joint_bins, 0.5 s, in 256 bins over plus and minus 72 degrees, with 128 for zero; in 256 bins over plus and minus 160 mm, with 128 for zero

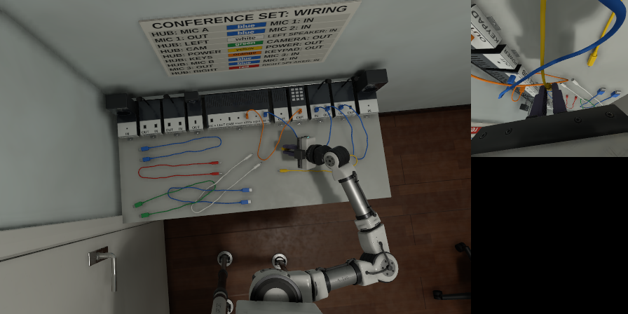R joints 86 75 -94 112 105 -64 97, 688 -75 94, 22 61 -76, -93 -10 -35, 11. Torso joints 674. Base. Camera 489 109 1319, 13 1 -99, 4 -100 0

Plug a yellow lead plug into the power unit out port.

113 149 134 136 98 131 126 0 129 128 128 128
